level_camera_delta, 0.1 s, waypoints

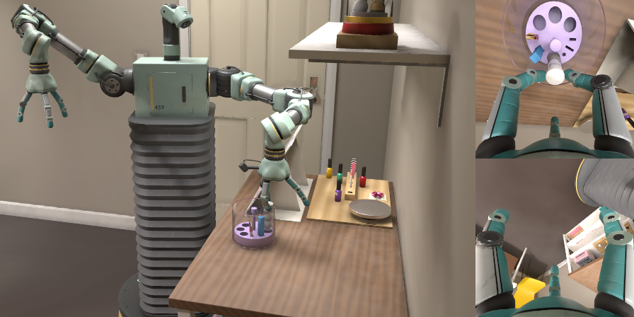R -630 401 1629, 0 100 0, 100 0 0, 142, tips 0 -82 147, 71 41 147, -71 41 147. L 107 607 1409, -1 100 4, -45 -4 89, 83, tips 0 24 146, 18 -12 146, -89 -51 135. Base. Camera 730, 0 31 95, 100 -1 0

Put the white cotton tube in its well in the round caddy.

R500500500 L500500500500500500485t500494498i495509496m500500500 B500500500
